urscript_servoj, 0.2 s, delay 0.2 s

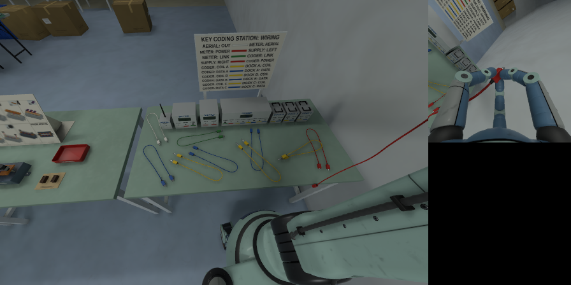R joints 96 -4 116 84 86 -52, 222 -377 601, 97 -12 -22, 0 -87 49, 11, tips 0 -15 145, 7 5 142, -14 8 146. Torso joints 307. Base. Head -11 56. Camera 39 196 767, 54 -11 -83, -19 -98 0
servoj([1.6673, -0.0611, 2.0265, 1.4650, 1.5029, -0.8993])
rq_move(236)
set_thumb([0.000, -0.015, 0.145])
set_index([0.007, 0.005, 0.142])
set_middle([-0.014, 0.008, 0.146])
set_torso([0.307])
set_base([0.000, 0.000, 0.0000])
set_head([-0.1962, 0.9829])

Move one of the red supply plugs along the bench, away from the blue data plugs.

servoj([1.5528, -0.0585, 2.0100, 1.5054, 1.3989, -0.8766])
rq_move(255)
set_thumb([0.000, -0.009, 0.142])
set_index([0.008, 0.005, 0.142])
set_middle([-0.008, 0.000, 0.142])
